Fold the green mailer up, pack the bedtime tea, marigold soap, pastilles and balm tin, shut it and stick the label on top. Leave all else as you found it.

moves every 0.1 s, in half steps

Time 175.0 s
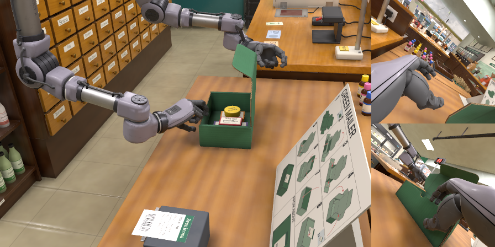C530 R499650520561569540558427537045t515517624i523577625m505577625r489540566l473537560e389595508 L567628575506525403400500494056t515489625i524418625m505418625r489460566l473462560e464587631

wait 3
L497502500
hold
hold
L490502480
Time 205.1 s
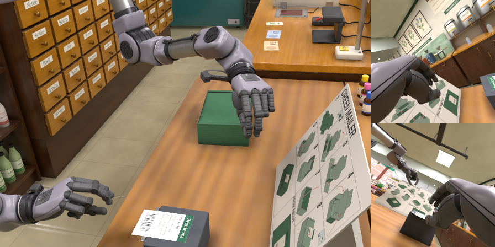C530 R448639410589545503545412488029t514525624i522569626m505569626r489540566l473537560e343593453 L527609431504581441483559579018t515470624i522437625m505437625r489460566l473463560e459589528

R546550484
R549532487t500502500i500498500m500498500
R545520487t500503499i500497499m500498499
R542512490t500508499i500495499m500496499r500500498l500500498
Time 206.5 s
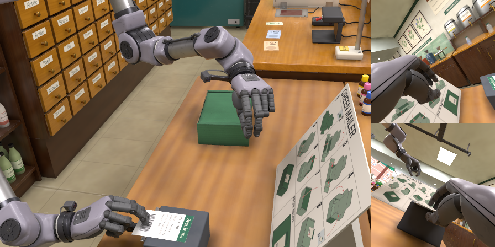C530 R466646406589545503545412488015t515532624i522562625m505562625r489540566l473538559e369591442 L527609431504581441483559579018t515470624i522437625m505437625r489460566l473463560e459589528

Rt500504500i500496500m500496500
Rt500503500i500495500m500495500
Rt500503500i500495500m500495500
Rt500503500i500495500m500501500
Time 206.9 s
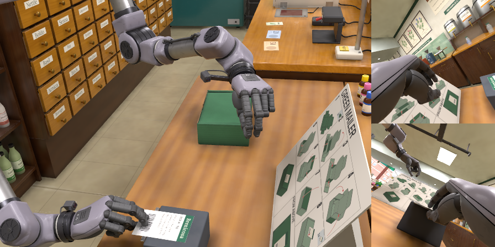C530 R466646406589545503545412488005t515536624i521556625m505557626r489540566l473538559e369591442 L527609431504581441483559579018t515470624i522437625m505437625r489460566l473463560e459589528

R500502500t500503501i500495500m500501500
Rt500503501i500497500
Rt500504500i500499499
Rt500503499i500496499m500498499
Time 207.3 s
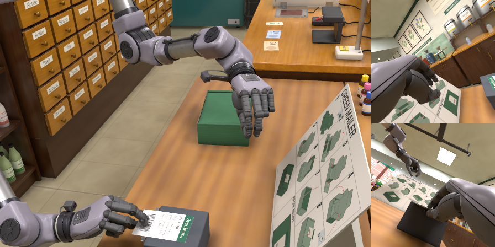C530 R466646406589545503545412488002t515539625i521554626m505558626r489540566l473538560e369591442 L527609431504581441483559579018t515470624i522437625m505437625r489460566l473463560e459589528

Rt501509497i499492498m500495498r500500498l500500499
Rt501514494i499488496m500492496r500500497l500500497
Rt502516493i499488495m500492496
Rr500500497
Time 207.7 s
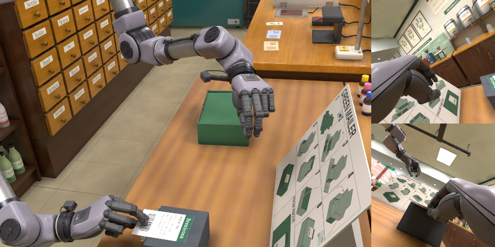C530 R466646406589545503545411488000t515541624i521553626m505556625r489540563l473538557e369591442 L527609431504581441483559579018t515470624i522437625m505437625r489460566l473463560e459589528

Rt502514494r500500497l500500498
R498502501l500500498
R492494503r500500497l500500498
R484486504l500500498
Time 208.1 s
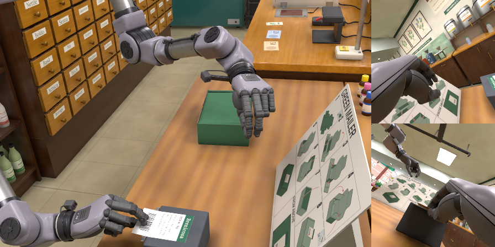C530 R467645406589545503545411488000t515542623i521553626m505555624r489540560l473538555e368591443 L527609431504581441483559579018t515470624i522437625m505437625r489460566l473463560e459589528

R473476507
R464468508500500500500t502513495i499488495m500496498r500501498l500501498
R467458509498500494500t501507498i499491497m500499500r500501498l500501498
R467450509497500492500
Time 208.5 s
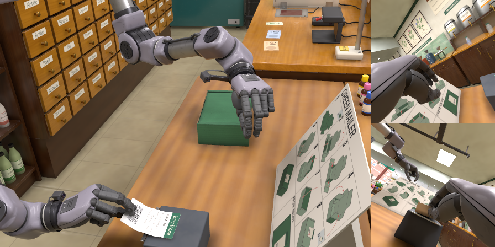C530 R460638407590544503544411488000t515542623i521552626m505554624r488541557l473539553e356593449 L527609431504581441483559579018t515470624i522437625m505437625r489460566l473463560e459589528

R463444510497500490500t501509497m500498499r500501499l500501499
R461442511498500487500t502511496i499491496m500496498l500501499
R468444513498500487500t502513495i499490496r500501499
R481446514497498490500t502514495i499490495r500501499l500501499
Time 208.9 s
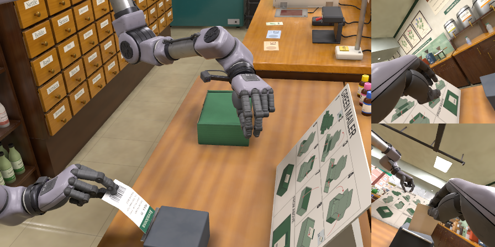C530 R452625410593537502537408490000t515542623i521552626m505555624r488542556l472540551e344593453 L527609431504581441483559579018t515470624i522437625m505437625r489460566l473463560e459589528

R508452519499494491500i499489496m500495498
R536458523498492494500i499489495
R560460526499492496500
R572462525502492499500t502508497i499491496m500498499
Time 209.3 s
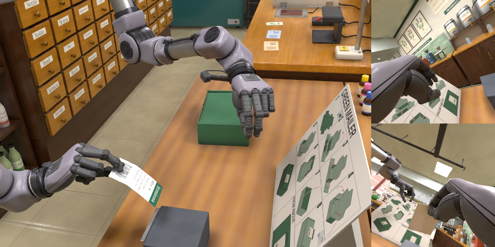C530 R457616414594533505533406493000t515542623i521552626m505554624r488543556l472540551e346594456 L527609431504581441483559579018t515470624i522437625m505437625r489460566l473463560e459589528

R575458522500492500500
R573454516500494500500t502509497m500497499
R568450513t502508497m500497499
R563452509
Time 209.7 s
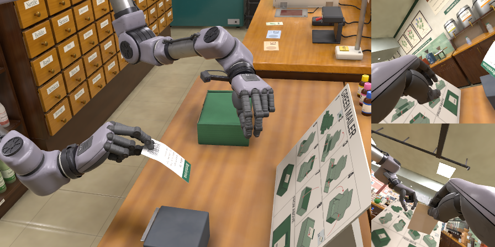C530 R475605419594533510533406494000t515542624i521552625m505555625r488543556l472540551e360595461 L527609431504581441483559579018t515470624i522437625m505437625r489460566l473463560e459589528

R545464504498500501500
R528476502t502509497
R511488502
R504496502m500498499
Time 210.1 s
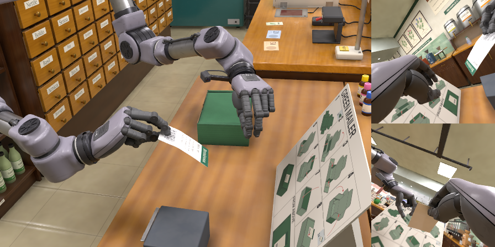C530 R482600420594533510534406494000t515542623i521552625m505555625r488543556l472540551e366595463 L527609431504581441483559579018t515470624i522437625m505437625r489460566l473463560e459589528

hold
hold
B500501500
B497504500
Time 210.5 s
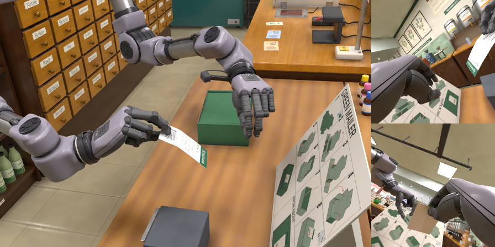C530 R482600420594533510534406494000t515542624i521552625m505555625r488543556l472540551e367595463 L527609431504581441483559579018t515470624i522437625m505437625r489460566l473463560e459589528

B492510501
B485517501
B479524502
B475530502
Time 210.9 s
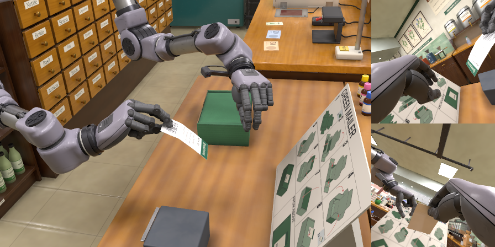C530 R483600429594533511534406495000t515542624i521552625m505555625r488543556l472540551e367595472 L527609440504581441483559579018t515470624i522437625m505437625r489460566l473463560e460589537

B470536502
B465540502
B462545503
B459548503
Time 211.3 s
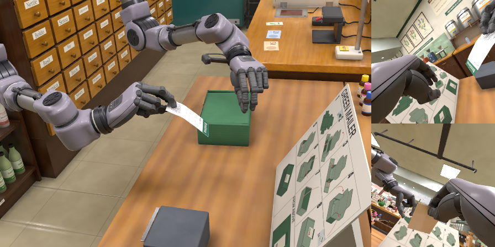C530 R484600452594533511534406495000t515542624i521552625m505555625r488543556l472540551e369595495 L529609464504581441482559579018t515470624i522437625m505437625r489460566l473463560e461589560

B457551503
B457551503
B456551503
B455552503
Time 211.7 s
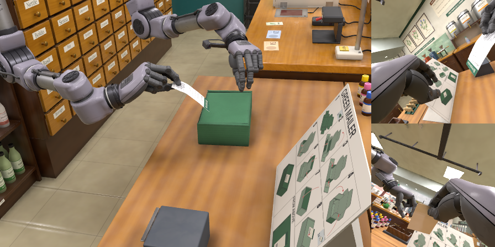C530 R486599483594533512534406495000t515542624i521552625m505555625r488543556l472540551e370595524 L531609494505580441482559579018t515470624i522437625m505437625r489460566l473463560e461589591

B457550503
B460548503
B462545503
R500500500t503508497 B465541503
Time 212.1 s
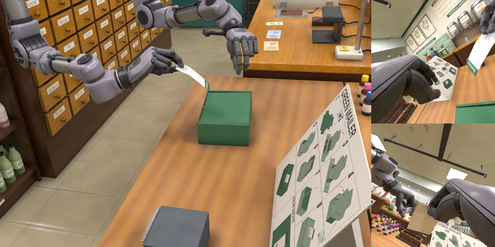C530 R488600512594533513534406495000t515542624i521552625m505555625r488543556l472540551e371595552 L532609524506581441481559579018t515470624i522437625m505437625r489460566l473463560e462589619

B469536503
B474530502
B480524501
B486517501
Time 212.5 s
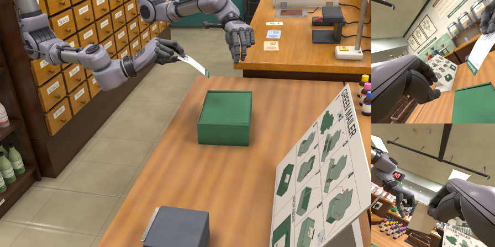C530 R489600531593533513534406496000t515542623i521552625m505555625r488543556l472540551e372595570 L533609543506581441481559579018t515470624i522437625m505437625r489460566l473463560e462589638

B491510501
hold
R499500496500498500500
hold
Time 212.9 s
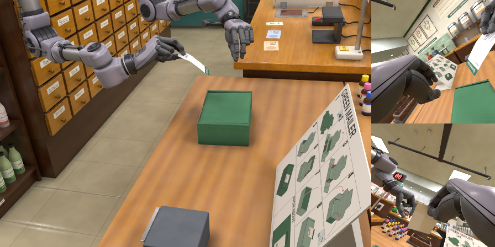C530 R489600534593533514534406496000t515542623i521552625m505555625r488543556l472540551e372595573 L533609547506581441480559578018t515470624i522437625m505437625r489460566l473463560e462589641

hold
R500500503
hold
hold
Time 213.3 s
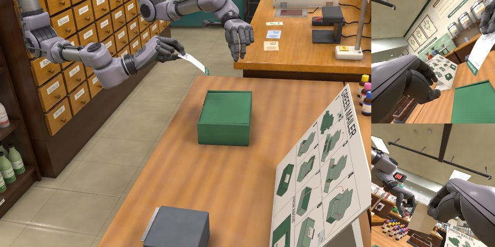C530 R489600534593533514534406496000t515542623i521552625m505555625r488543556l472540551e372595572 L533609546506581441480559578018t515470624i522437625m505437625r489460566l473463560e462589641

hold
R500506500 L500506500
R500518500e500518500 L500518500e500518500
R500534500e500536500 L500536500e500536500
R500548500e500544500 L498548501e500544500
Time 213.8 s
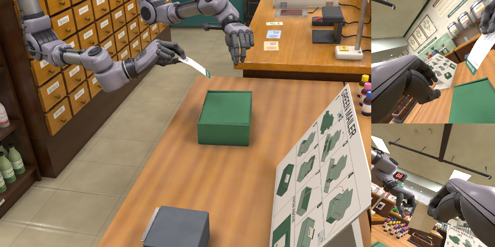C530 R489604534593533514534406496000t515542623i521552625m505555625r488543556l472540551e372599572 L533613546506581441480559578018t515470624i522437625m505437625r489460566l473463560e462593641

R500550500e500542497 L500550500e500542500
R500546500e499540498 L500544500e500540500
R500542500e500540500 L500540500e500540500
R500534500e498540501 L500534500e500540500
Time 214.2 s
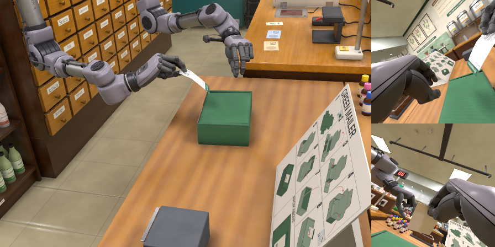C530 R489614534593533514534406496000t515542623i521552625m505555625r488543556l472540551e372608572 L533623547506581441480559578018t515470624i522437625m505437625r489460566l473463560e462602641

R500522500e500538503 L500524500e500538497
hold
hold
hold
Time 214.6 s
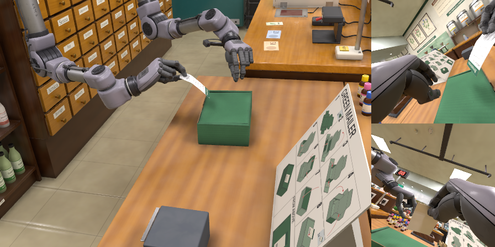C530 R489617534593533514534406496000t515542623i521552625m505555625r488543556l472540551e372613573 L533626547506581441480559578018t515470624i522437625m505437625r489460566l473463560e462607641

hold
hold
R526504496500502500500 L503502498
R553508491 L507502493
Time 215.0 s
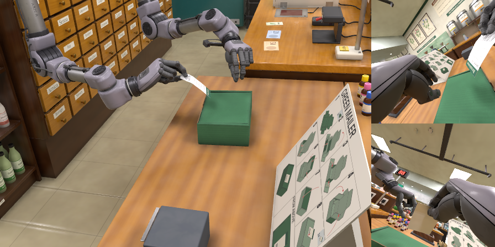C530 R491618534593533514534406496000t515542623i521552625m505555625r488543556l472540551e374613572 L533627546506581441480559578018t515470624i522437625m505437625r489460566l473463560e462607641

R572512487500504500500 L510500493
R578514486 L505500494
R577516487501504502500i499490496m500497498
R571520489501504502500t502510497i499489496m500496498
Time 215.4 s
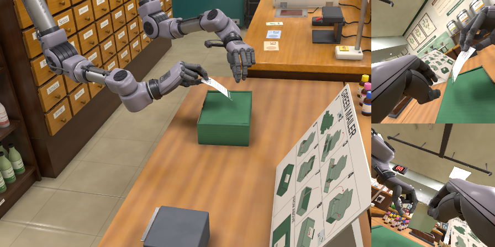C530 R507620531594533512534406494000t515542623i521552625m505554624r488543556l472540551e389609567 L534627545506581441480559578018t515470624i522437625m505437625r489460566l473463560e463606640

R553534491498504501500t502512496i499488495
R533546494500502503500t503513495m500496498 L500500500
R512548496501502504500
R499544498501500509500m500495498 L499502496
